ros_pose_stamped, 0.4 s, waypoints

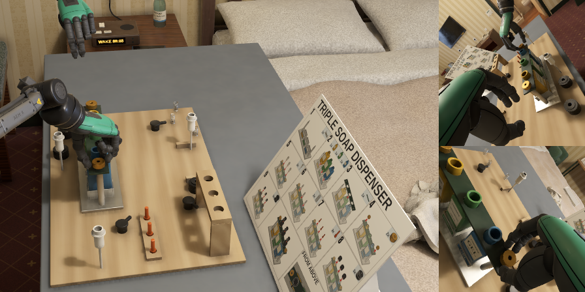R 497 -95 137, 1 -1 -100, 85 52 0, 28, tips 15 26 124, 24 68 126, 6 68 125, -10 41 66, -21 39 60. L 476 278 204, 13 -28 -95, -15 94 -30, 28, tips 15 -25 124, 24 -68 125, 7 -68 125, -10 -40 66, -21 -39 60. Base. Camera 482 -1174 902, 20 80 -56, 98 -22 4
right_pose: {position: {x: 0.4968, y: -0.0950, z: 0.1369}, orientation: {x: 0.489, y: 0.873, z: -0.001, w: 0.006}}
right_gripper: {position: 0.0275}
right_thumb: {thumb_x: 0.0153, thumb_y: 0.0256, thumb_z: 0.1240}
right_index: {index_x: 0.0237, index_y: 0.0680, index_z: 0.1255}
right_middle: {middle_x: 0.0060, middle_y: 0.0683, middle_z: 0.1255}
right_ring: {ring_x: -0.0099, ring_y: 0.0407, ring_z: 0.0656}
right_little: {little_x: -0.0211, little_y: 0.0389, little_z: 0.0599}
left_pose: {position: {x: 0.4755, y: 0.2780, z: 0.2037}, orientation: {x: -0.083, y: 0.984, z: -0.146, w: 0.052}}
left_gripper: {position: 0.0280}
left_thumb: {thumb_x: 0.0149, thumb_y: -0.0250, thumb_z: 0.1240}
left_index: {index_x: 0.0242, index_y: -0.0679, index_z: 0.1255}
left_middle: {middle_x: 0.0066, middle_y: -0.0680, middle_z: 0.1253}
left_ring: {ring_x: -0.0099, ring_y: -0.0401, ring_z: 0.0661}
left_little: {little_x: -0.0210, little_y: -0.0387, little_z: 0.0596}
base: {forward: 0.0000, left: 0.0000, turn_left: 0.000}

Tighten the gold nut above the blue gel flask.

right_pose: {position: {x: 0.4981, y: -0.0961, z: 0.1306}, orientation: {x: 0.301, y: 0.954, z: 0.001, w: 0.001}}
right_gripper: {position: 0.0190}
right_thumb: {thumb_x: 0.0153, thumb_y: 0.0296, thumb_z: 0.1240}
right_index: {index_x: 0.0237, index_y: 0.0620, index_z: 0.1255}
right_middle: {middle_x: 0.0060, middle_y: 0.0633, middle_z: 0.1255}
right_ring: {ring_x: -0.0099, ring_y: 0.0408, ring_z: 0.0655}
right_little: {little_x: -0.0208, little_y: 0.0388, little_z: 0.0599}
left_pose: {position: {x: 0.4758, y: 0.2783, z: 0.2033}, orientation: {x: -0.083, y: 0.984, z: -0.146, w: 0.051}}
left_gripper: {position: 0.0277}
left_thumb: {thumb_x: 0.0150, thumb_y: -0.0248, thumb_z: 0.1240}
left_middle: {middle_x: 0.0066, middle_y: -0.0681, middle_z: 0.1253}
left_ring: {ring_x: -0.0099, ring_y: -0.0401, ring_z: 0.0658}
left_little: {little_x: -0.0207, little_y: -0.0387, little_z: 0.0597}
